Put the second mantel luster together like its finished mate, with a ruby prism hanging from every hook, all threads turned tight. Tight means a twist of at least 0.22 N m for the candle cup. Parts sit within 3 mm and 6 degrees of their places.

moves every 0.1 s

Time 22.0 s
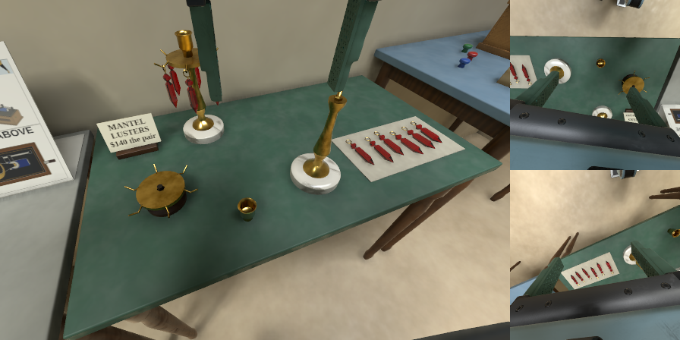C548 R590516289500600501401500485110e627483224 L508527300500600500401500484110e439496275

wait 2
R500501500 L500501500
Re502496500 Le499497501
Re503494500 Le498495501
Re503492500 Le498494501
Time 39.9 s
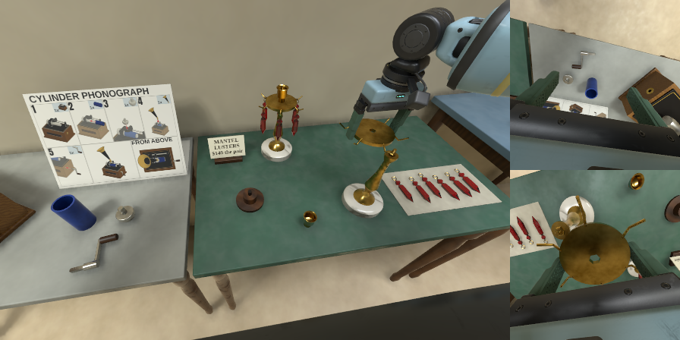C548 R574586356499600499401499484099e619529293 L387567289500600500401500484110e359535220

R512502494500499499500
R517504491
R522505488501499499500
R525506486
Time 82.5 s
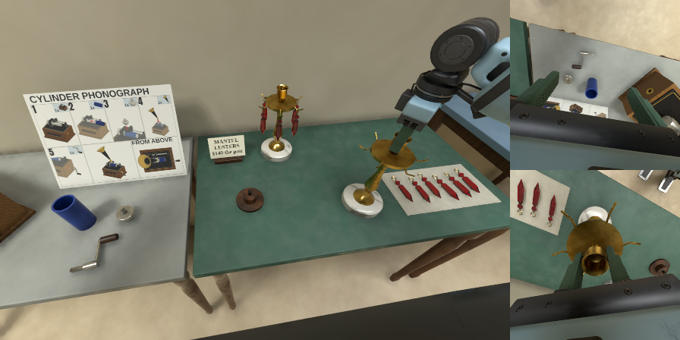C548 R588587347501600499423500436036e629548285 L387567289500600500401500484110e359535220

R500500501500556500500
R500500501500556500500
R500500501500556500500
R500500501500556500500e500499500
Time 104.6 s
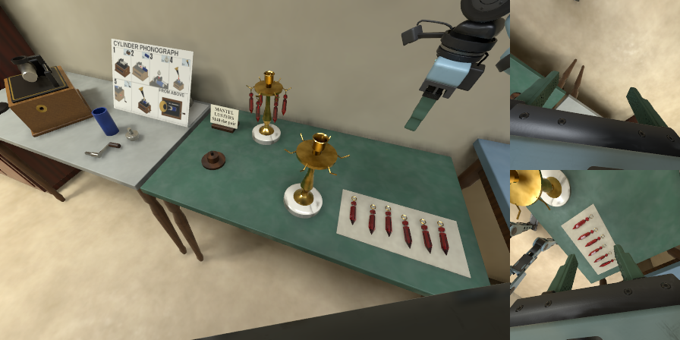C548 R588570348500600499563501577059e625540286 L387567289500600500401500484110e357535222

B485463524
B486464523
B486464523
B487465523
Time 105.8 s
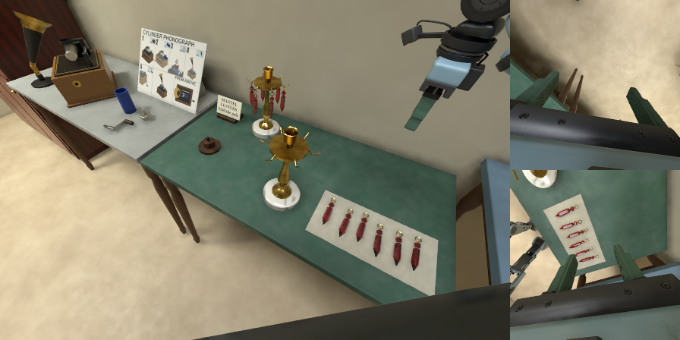C548 R588569348500600499563501577059e626540287 L387567289500600500401500484110e358535222

B492479514
B493481513
B493483511
B494485510
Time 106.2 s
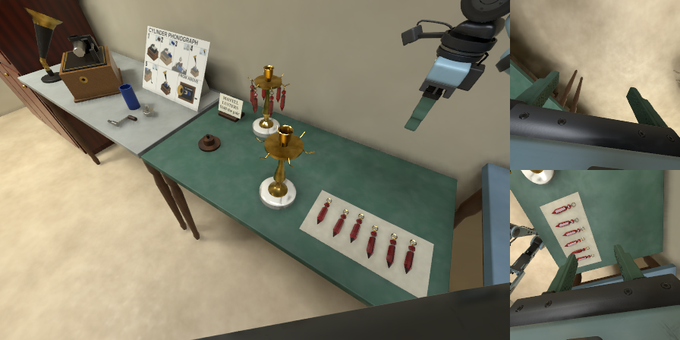C548 R588570348500600499563501577059e626540287 L387567289500600500401500484110e358535221

B495487509
B495489507
B496491506
B497493504
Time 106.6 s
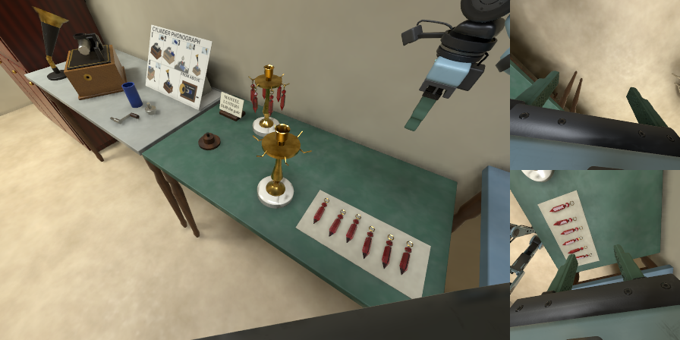C548 R588570348500600499563501577059e626540287 L387567289500600500401500484110e359535221

B498495503
B499497502
hold
hold
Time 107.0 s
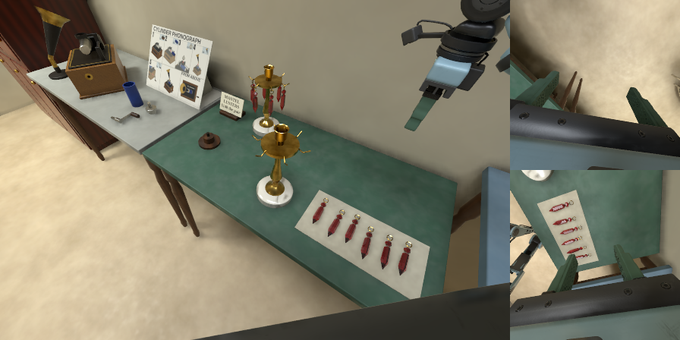C548 R588570348500600499563501577059e627540287 L387567289500600500401500484110e359535220

R498503499501498501500
R497507499502495502497
R495513498503491504500
R492519497504487506500
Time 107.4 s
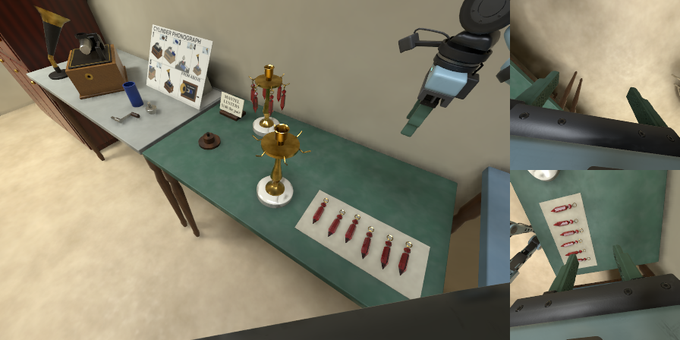C548 R586574347496600503555500584056e628542285 L387567289500600500401500484110e359535220

R490525495505483509500
R487528494505480510495
R487529493504479511500
R487529493503479511497
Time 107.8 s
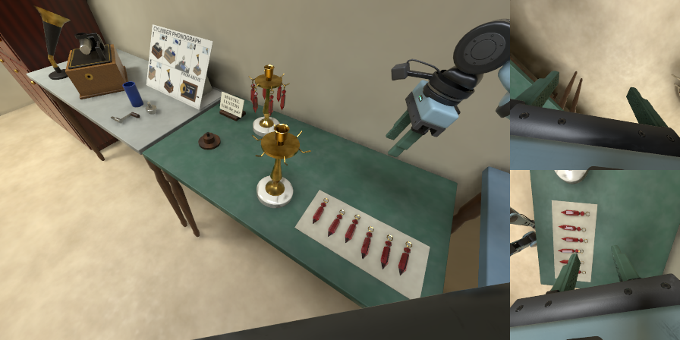C548 R581586344479598505527501596048e633547279 L387567289500600500401500484110e359535220

R486529493503479512500
R486529493502479512497
R487529492501479512500
R488529491500479512497
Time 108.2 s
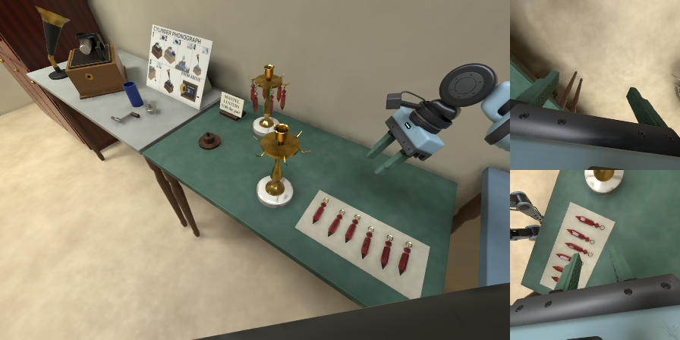C548 R575599341461592498495500600042e635553276 L387567289500600500401500484110e359535220

R488529491499479512500
R488529491498479512497e494511506
R488529490497479511500
R488528491497479511497
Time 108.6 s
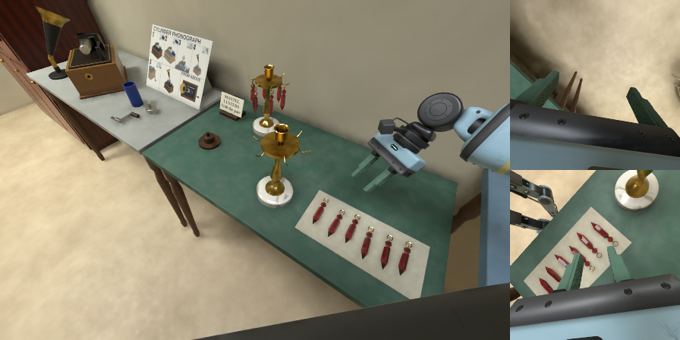C548 R570611337450585483468501595039e632558278 L387567289500600500401500484110e359535220

R488528490496479511500
R489528490495479510497
R490528489494479510500
R491528489493479509500
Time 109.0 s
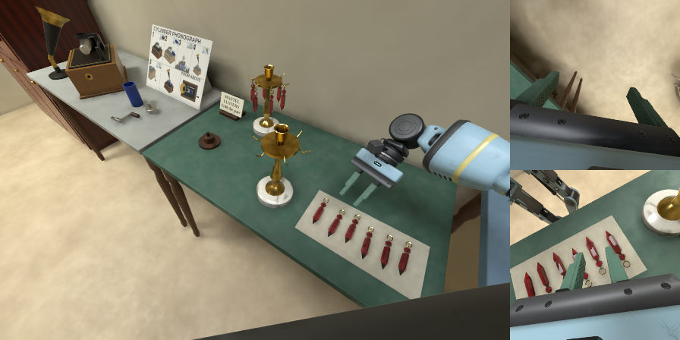C548 R565625332446572456437500577033e624567285 L387567289500600500401500484110e359535220

R492525491493482507500
R494521493494485505500
R496515495496489504500
R498509496498493502497
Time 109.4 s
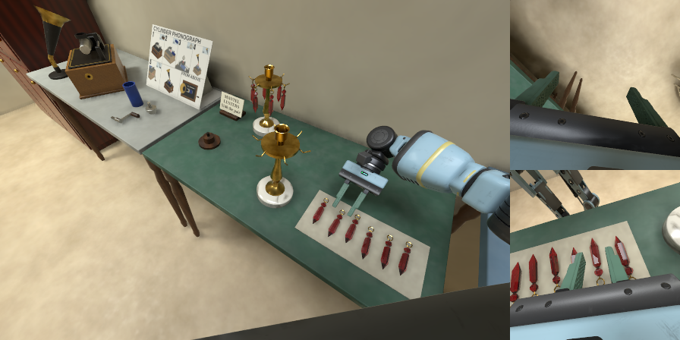C548 R563632329451564441423500564033e613574291 L387567289500600500401500484110e359535220

R499504498
hold
R500500500500500500500
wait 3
R500504499
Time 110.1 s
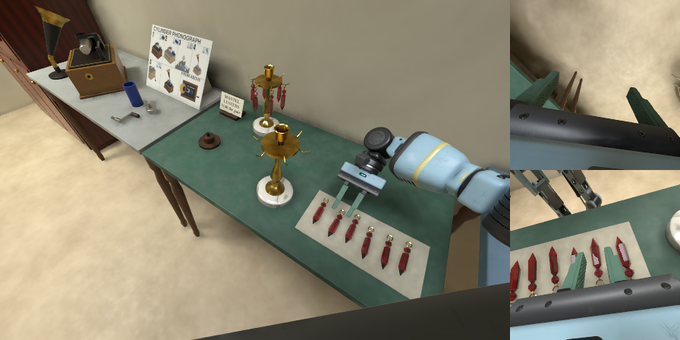C548 R562633328452563439421500562030e612575292 L387567289500600500401500484110e359535220

R500509498
R500515496
R500518496
R500518498
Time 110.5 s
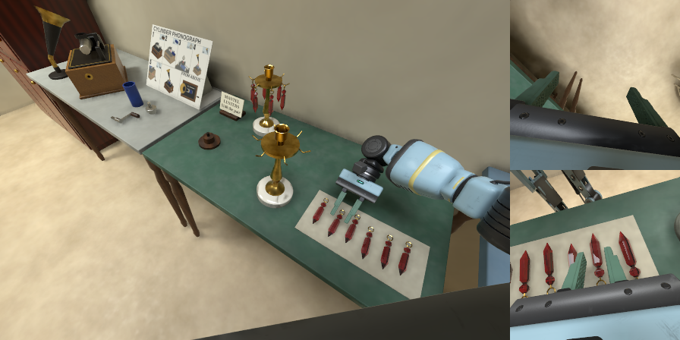C548 R563639327452563439421500562030e611578292 L387567289500600500401500484110e359535220

R499515499
R500511500
R500506500
R500503500
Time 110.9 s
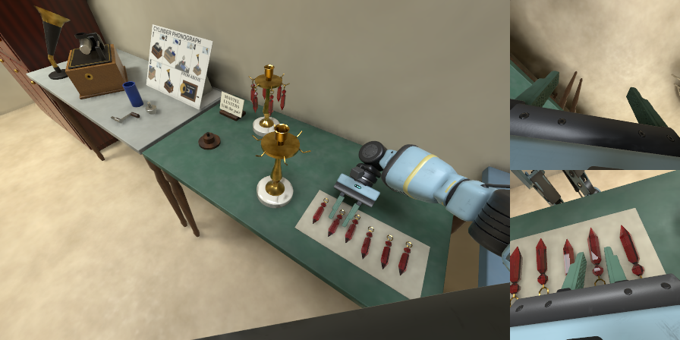C548 R563644327452563439421500562030e609580292 L387567289500600500401500484110e359535220

hold
hold
R500500500500500500482
hold
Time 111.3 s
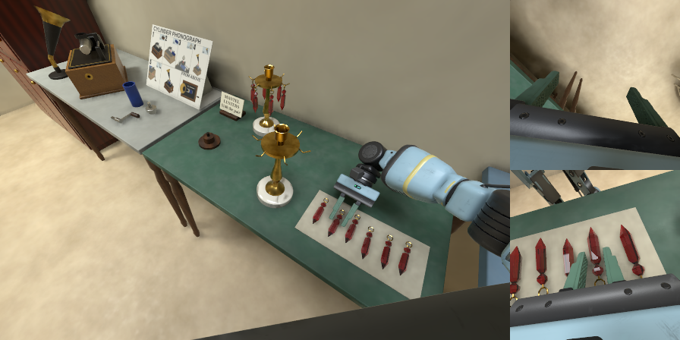C548 R563644327452563439421500561019e608580292 L387567289500600500401500484110e359535220

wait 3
R500500500500500500496
hold
hold
R500495500
R499489500
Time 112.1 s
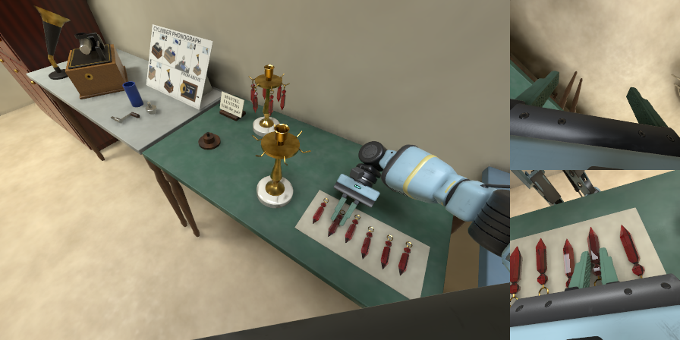C548 R563644327452563439421500561016e609580292 L387567289500600500401500484110e359535220

R498481499e510488499
R495474497502500498500
R488469494506502495500
R481468489509503493500
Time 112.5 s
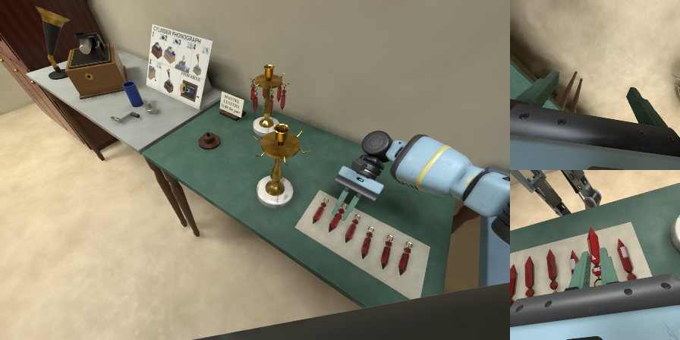C548 R560633325454568443422500562016e615573290 L387567289500600500401500484110e359534220

R476467486511503491500
R473466486513504489500
R472465486513504489500
R472465485513504489500
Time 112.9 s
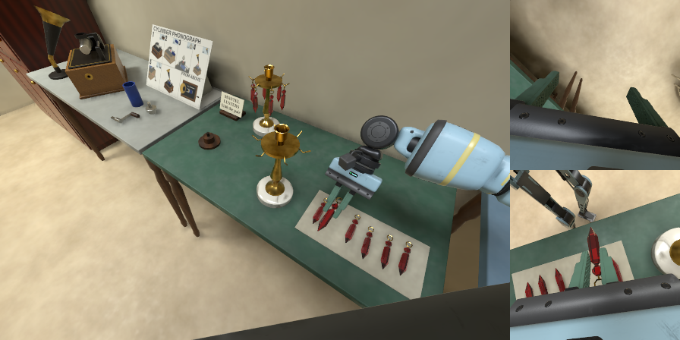C548 R550620320462582457425500566016e622565288 L387567289500600500401500484110e359535220

R472465485512504488500
R473466486512504488500
R473467488512504488500e482481520
R472468490512504488500
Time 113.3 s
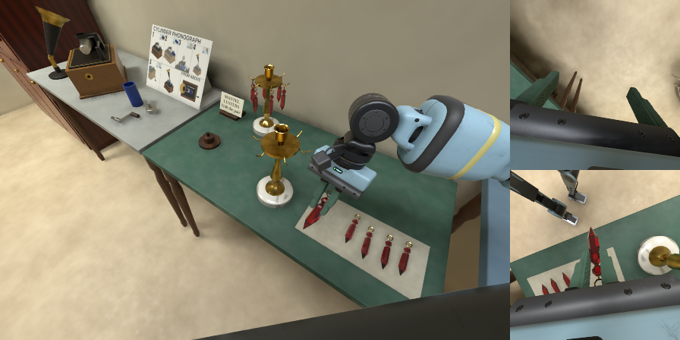C548 R536603314479595479429500571016e618558294 L387567289500600500401500484110e359535220

R471472495512504487500
R469478501511504487500
R466484509511504487500
R465489516512504487500
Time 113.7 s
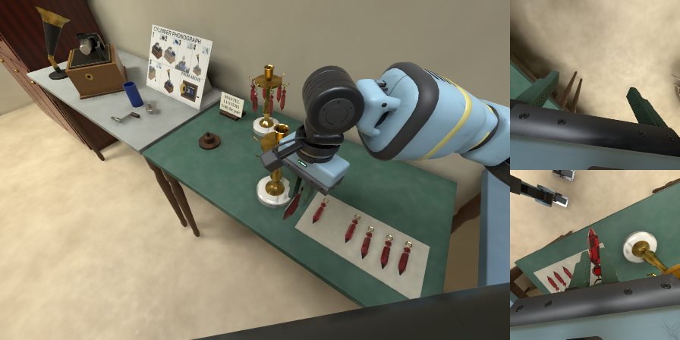C548 R522593314497600497434501575016e599551306 L387567289500600500401500484110e359535220

R463493521512504487500e441475521
R462497525511504487500e441469515
R466499524510503489500e446468508
R472499520508502491500e454475503
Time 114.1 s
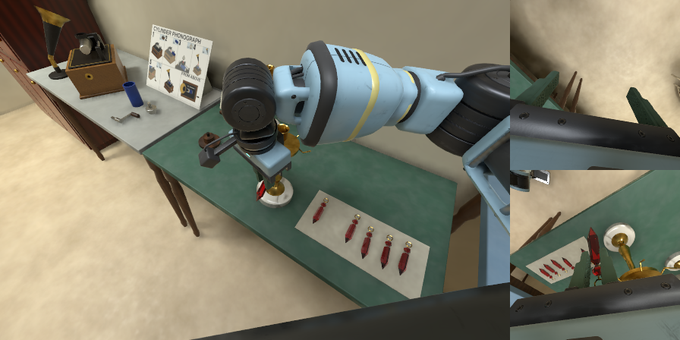C548 R508591323515598511438501578016e574538313 L387567289500600500401500484110e359534220

R481500514505502493500
R488500509504501496500
R495500504
R499500501
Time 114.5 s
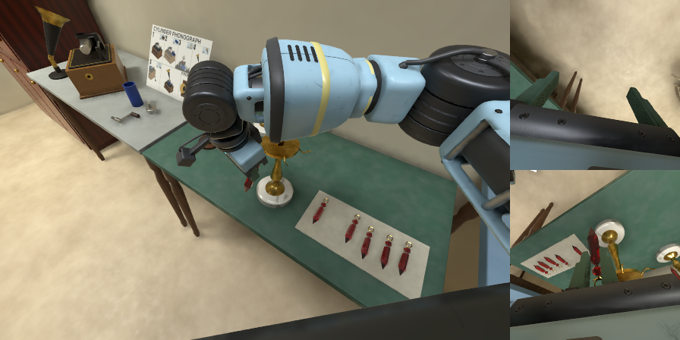C548 R500591329525595519439500580016e564535313 L387567289500600500401500484110e359535220

hold
R500500500
hold
R499502502
R498504505
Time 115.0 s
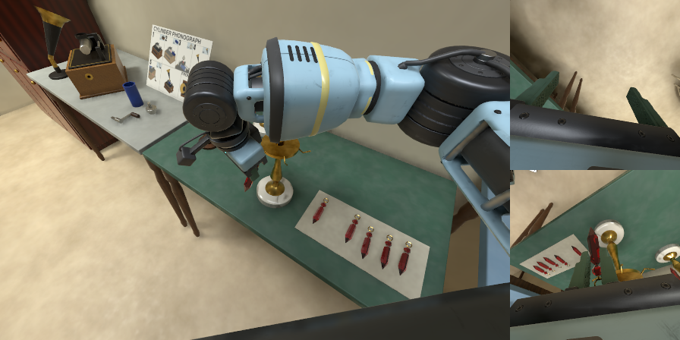C548 R500591329524595519439500580016e564536313 L387567289500600500401500484110e359535220

R497508509
R496511514
R495514518
R494516519
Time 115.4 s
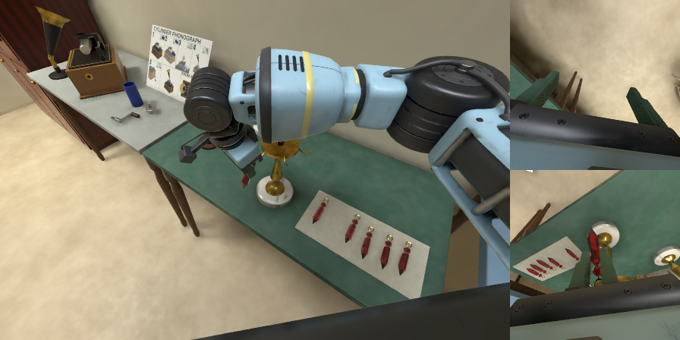C548 R498597336524595518440500580016e561538313 L387567289500600500401500484110e359535220

R496515517
R499512515
R503510511
R506509507
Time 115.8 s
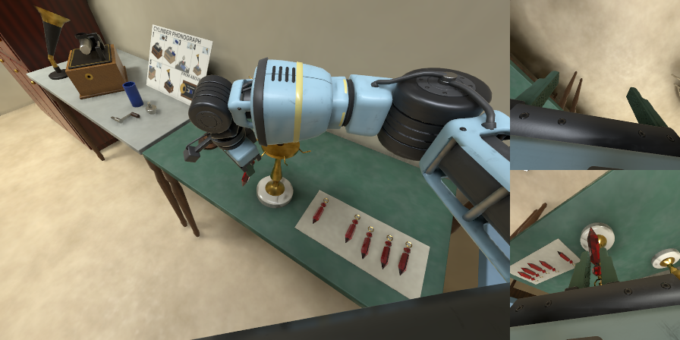C548 R498602342524595519439500579016e559542313 L387567289500600500401500484110e359535220

R508507506501500498500
R508506506503500496500
R508506506505500494500
R507505506506500493500
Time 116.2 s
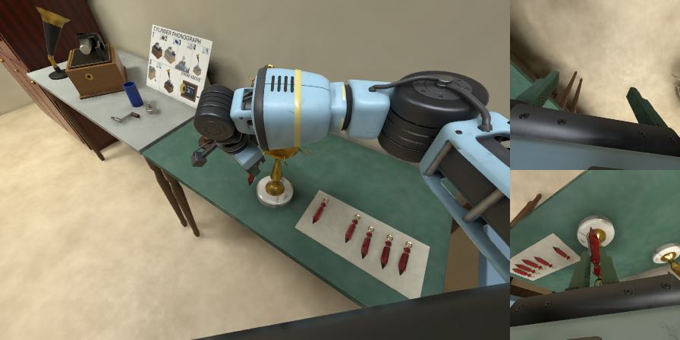C548 R502605344531592524439500579016e559543313 L387567289500600500401500484110e359535220

R506505505506500492500e491496499
R505504504505500493500
R504503503504500495500
R503502502502500497500
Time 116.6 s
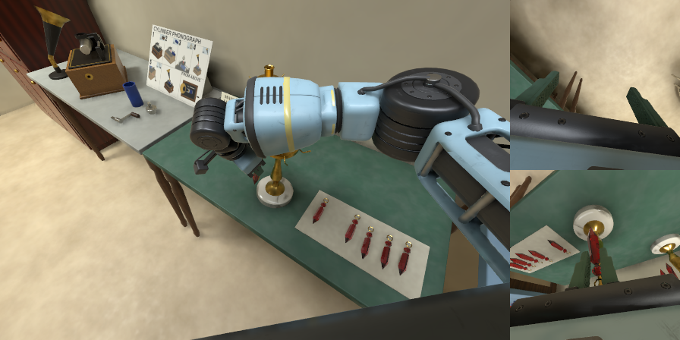C548 R504607346539587530439500579016e556542313 L387567289500600500401500484110e359535220

hold
hold
R500500500500500500515
hold
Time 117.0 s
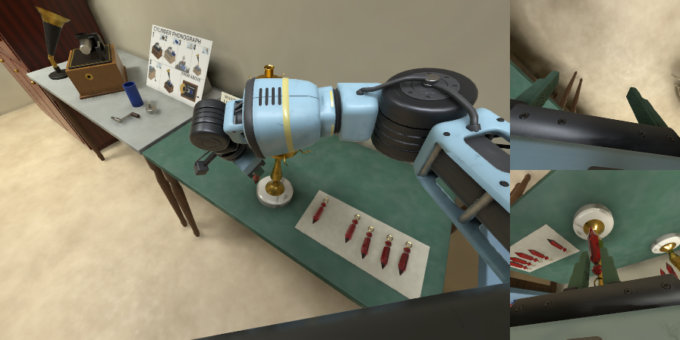C548 R504607346540587530439500579026e556542313 L387567289500600500401500484110e359535220

hold
hold
hold
R498498498
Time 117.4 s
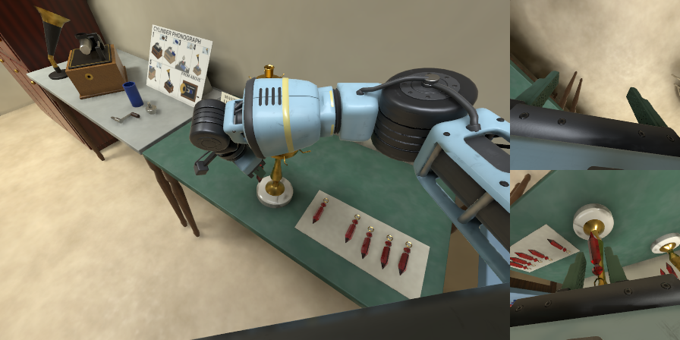C548 R504607346540587530439500579031e556542313 L387567289500600500401500484110e359535220

R495496496
R491492493
R489489490
R492488486499499502500
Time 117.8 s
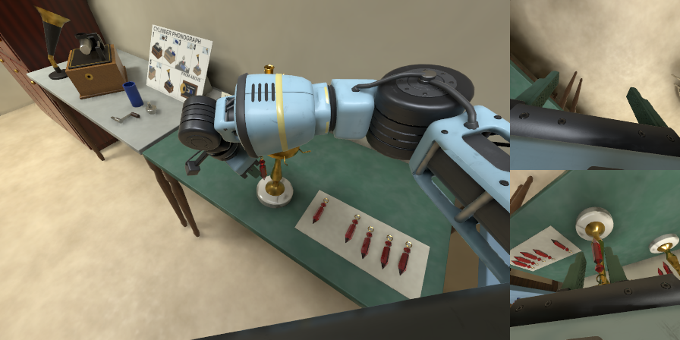C548 R500603342539587530439500579031e554541312 L387567289500600500401500484110e359535220

R499489482497499504500
R514493477493498508500
R526497473490497512500e552500502
R535501471488496514500e564503498
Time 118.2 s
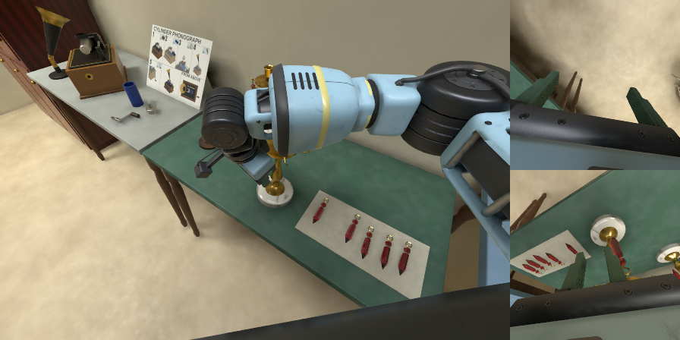C548 R507600332525594521436500577031e567540313 L387567289500600500401500484110e359535220

R538502470487496515500e567507493
R539504471486496515500
R539506475486496515500
R539509480486496515500
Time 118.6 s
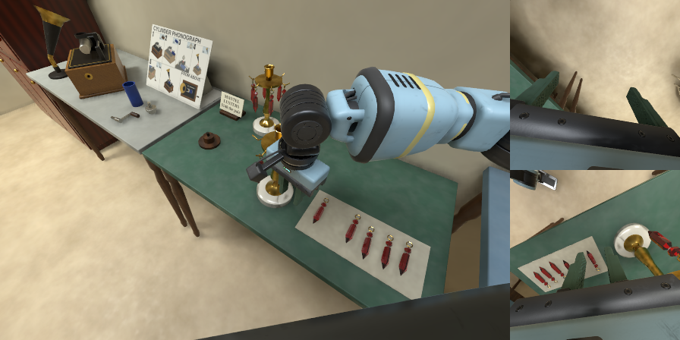C548 R524602320502600502431499573031e596544308 L387566289500600500401500484110e359535220

R539513485485496514500
R538517491485496514500
R537520496485496514500
R537523501485496514500e532512472
